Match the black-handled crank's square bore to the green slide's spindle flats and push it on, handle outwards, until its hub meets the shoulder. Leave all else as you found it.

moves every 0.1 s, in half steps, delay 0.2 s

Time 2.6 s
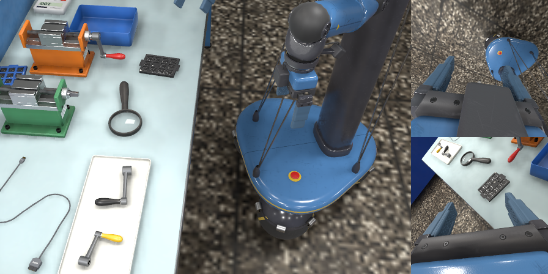C549 R494684523458557430430529565094e591651599 L552688432500600500481500598094e600653491

hold
B501503495
B503510484
B505520468
B508529454
B510535443
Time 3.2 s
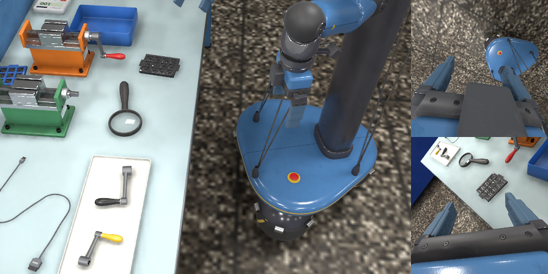C549 R493684525454557432434529569094e594651595 L546687431500600499486500599094e597653487

B512540436
B513542432
B513541433
B512537438
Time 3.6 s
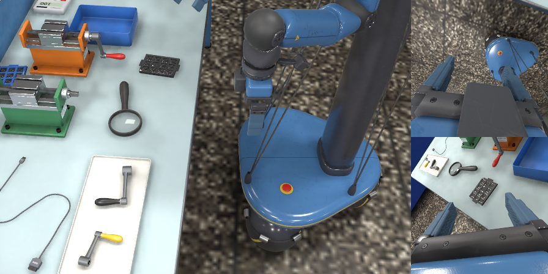C549 R490684528442557442448529580094e602651578 L524688425500600500505500600094e584653472

B510531447
B507524460
B504515475
hold
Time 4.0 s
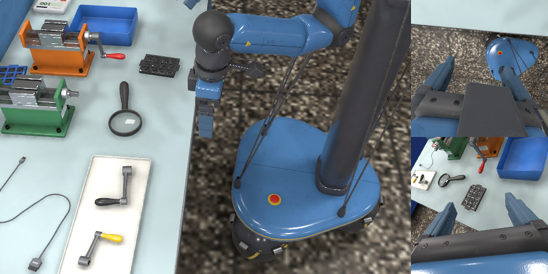C549 R486684532434557452461529588094e606651564 L503688425500600500521500598094e571653461

hold
hold
hold
hold
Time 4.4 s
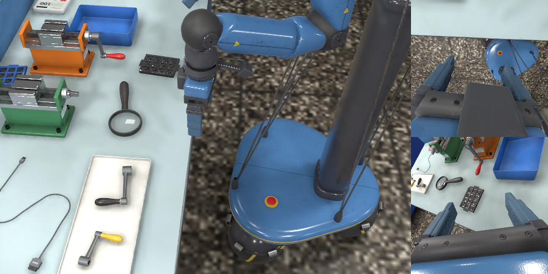C549 R487684533433557453463529588094e606651562 L502688426500600500522500597094e570653460

hold
hold
hold
hold
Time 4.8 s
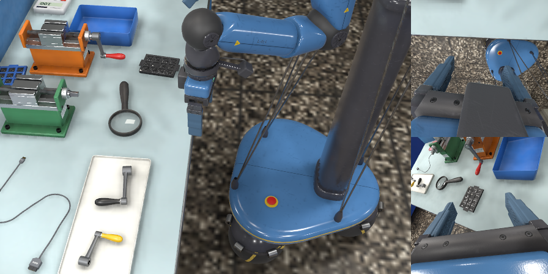C549 R486684532433557453463529588094e606651562 L501688426500600500522500597094e570653460

L491500496489488501460
L478504489478474501460
L468506483471462502460
L461508478466454504500
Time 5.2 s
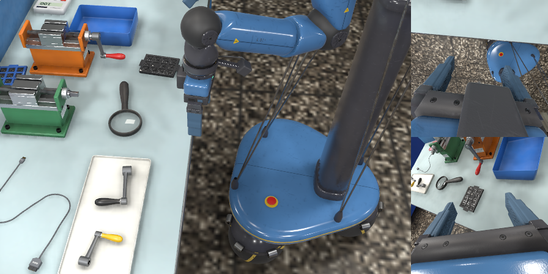C549 R487684533433557453463529588094e606651562 L499688425500600492513508599094e570653460

L457508478462450509500
L457508478462450513460
L455508479465448519472
L455508479467446522500
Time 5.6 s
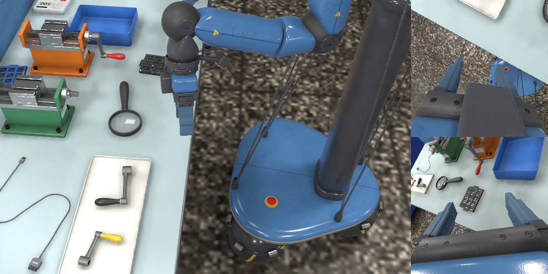C549 R486684533433557453463529588094e606651562 L490690420502594465476534591050e565653457

L452510478468446529500
L449512477469446532500
L446514479471446536500
L444516480474444541500
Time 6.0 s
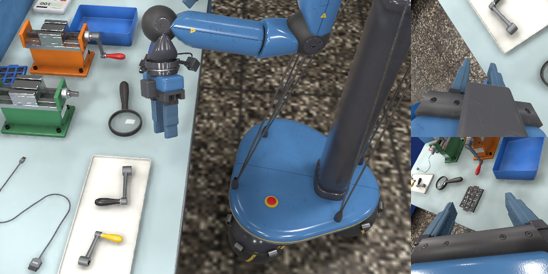C549 R487684533433557453463529588094e606651562 L480693415504583444435545562036e557653456

L442518481477444546500
L441520479482444551500
L440524480486444555500
L443524483491446552500
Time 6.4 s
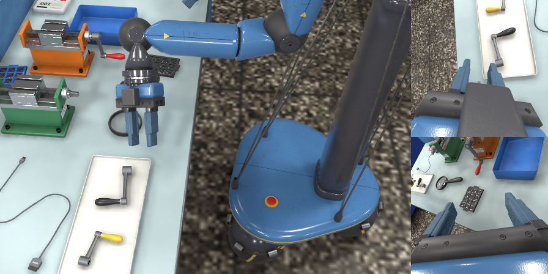C549 R486684533433557453463529588094e606651562 L467697410505573432405525520036e544651456

L465516489495468532500
L489504497499490512500
hold
hold
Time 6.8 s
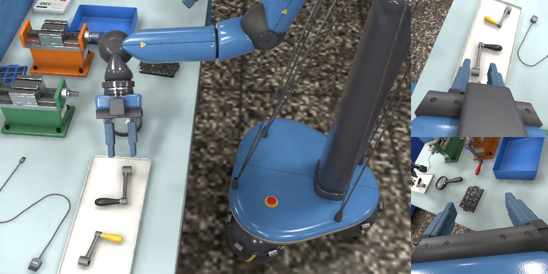C549 R486684533433557453463529588094e606651562 L459701407505570429400501494036e535649455

hold
hold
L500520487
L501538472
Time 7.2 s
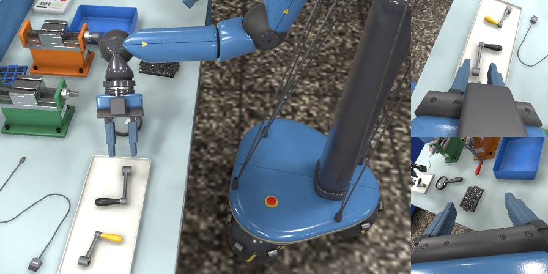C549 R487684533433557453463529588094e606651562 L459700408505571430400500494036e536649455

L502550465
L503552467500500500486
L504544473
L502530483
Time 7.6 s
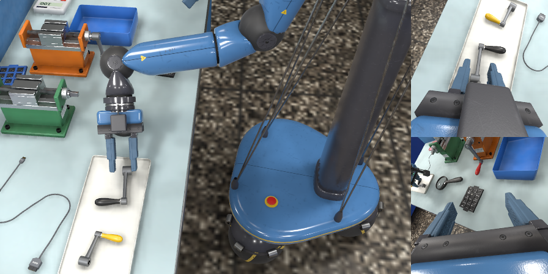C549 R486684533433557453463529588094e606651562 L460711401505571430400501493036e533648453

L500514491
hold
hold
L503500501500500500478
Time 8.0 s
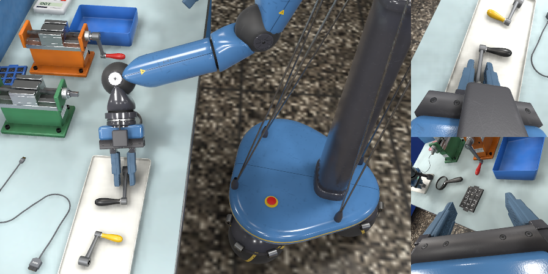C549 R486684533433557453463529588094e606651562 L459715398505571429400501494022e531647452

hold
hold
hold
hold
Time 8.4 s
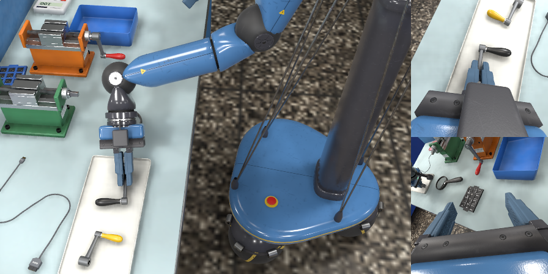C549 R486684533433557453463529588094e606651562 L460715398505571429400500494008e532647452

hold
L500468504
L498438508500502500500
L493436517506516499500
L493450524512532496500
L490464528511542494500
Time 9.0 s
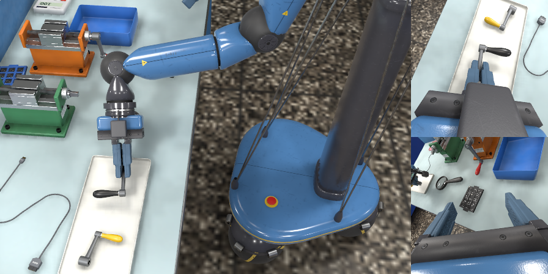C549 R486684533433557453463529588094e606651562 L459705400501572431400501499008e536649453

L488476529511550494500
L488484533510554493500
L487486536509554491500
L487486539504556491500
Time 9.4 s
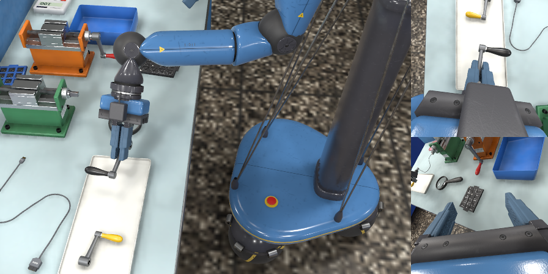C549 R487684533433557453463529588094e606651562 L457699407481578441407504535008e547652454

L488488541502558490500
L489492542500558491500
L489494544499558489500
L489496544496558488500
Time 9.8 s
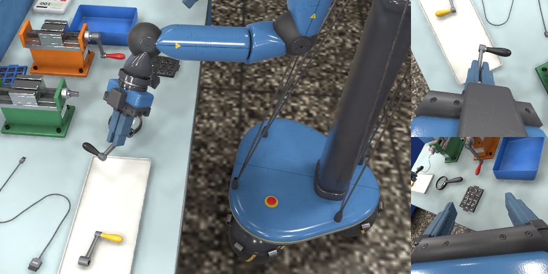C549 R486684533433557453463529588094e606651562 L454697416464582455431510572008e554653455

L489496544494560489500
L490494546494560489500
L493494547493560488500
L493494547492560486500
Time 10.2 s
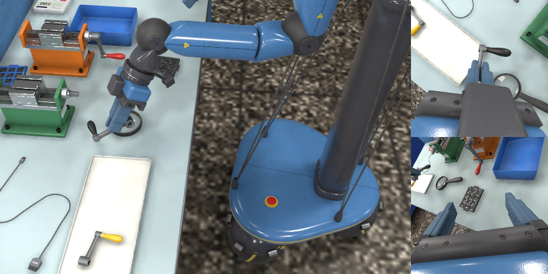C549 R486684533433557453463529588094e606651562 L451696426454584470470517594008e557653456

L494496544491560487500
L492496545492560489500
L492496545492560486500
L491496543492560486500
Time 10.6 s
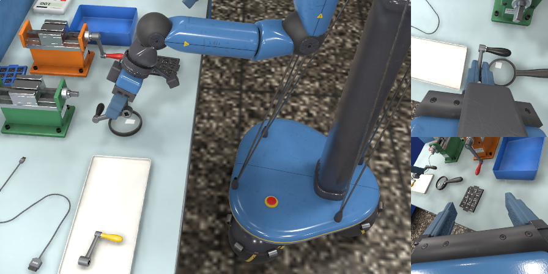C549 R486684533433557453463529588094e606651562 L450695436453587487517524596008e556653456

L490496541495558487500
L489498540497558486500
L487496539497558486500
L485498535500558487500
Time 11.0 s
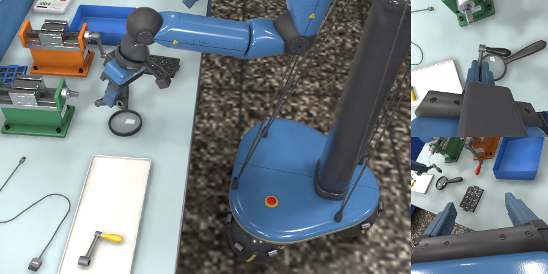C549 R487684533433557453463529588094e606651562 L448695446460592503559523577008e549652455

L484500534502558487500
L481500528504556486500
L479500525506554486500
L478500518509554486500
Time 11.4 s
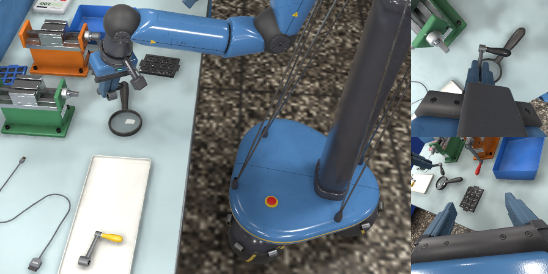C549 R486684533433557453463529588094e606651562 L444695453475595518589515544008e537649453

L476500515511554487500
L476500510514552488500
L479500507514546488500
L488500502508528494500
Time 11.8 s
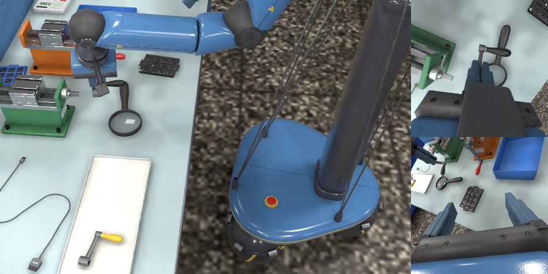C549 R486684533433557453463529588094e606651562 L439695457495594533600503505008e520642450

hold
hold
hold
L501498502500500500500
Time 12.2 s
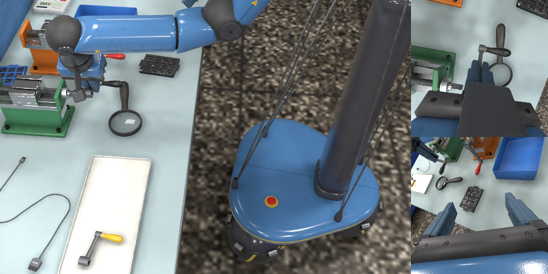C549 R486684533433557453463529588094e606651562 L437696457502593536600500493008e514639449

hold
L496500497504500500500
L493500495506502499500
L491500496504502500500
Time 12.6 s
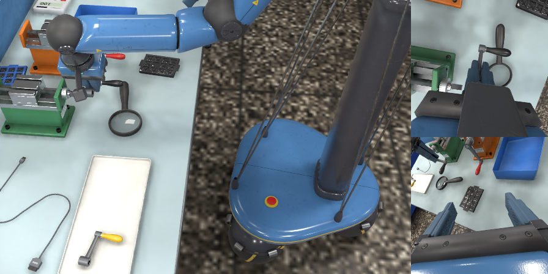C549 R486684533433557453463529588094e606651562 L437696457502593537600500493008e514638448

L490498498
L491498500
L491498500
L489498501
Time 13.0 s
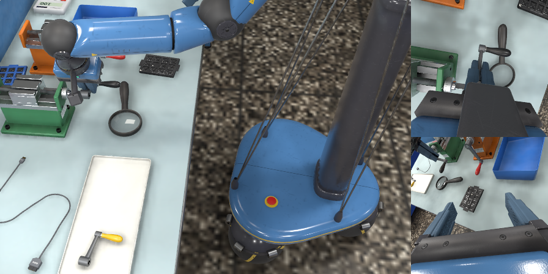C549 R486684533433557453463529588094e606651562 L434696456503592539600501492008e511637448

L489498501
L489498501
L488498502
L488498502
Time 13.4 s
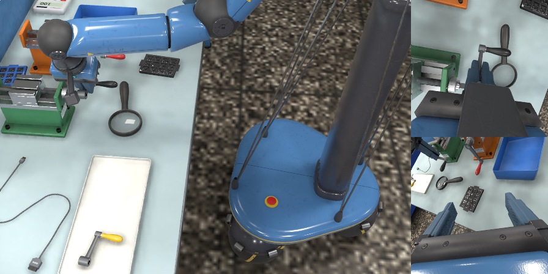C549 R487684533433557453463529588094e606651562 L432696456503592539600500492008e509635447

L488498502501502502500
L488498502
L489498501
L488498502
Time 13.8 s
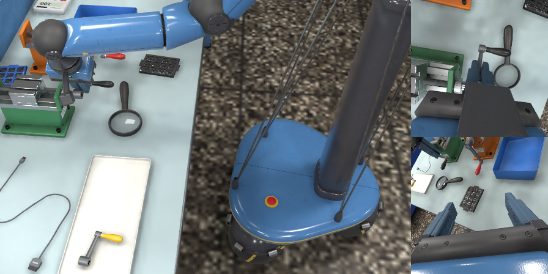C549 R487684533433557453463529588094e606651562 L430696457503592539600500492008e507633447

L484498504501502502500
L481498503
L481498503
L483498502499502503500
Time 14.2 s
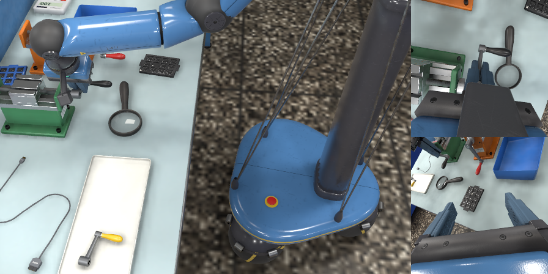C549 R487684533433557453463529588094e606651562 L429696457503592540600500491008e505631447

hold
L486498503
L489498501
L494498501501500502500
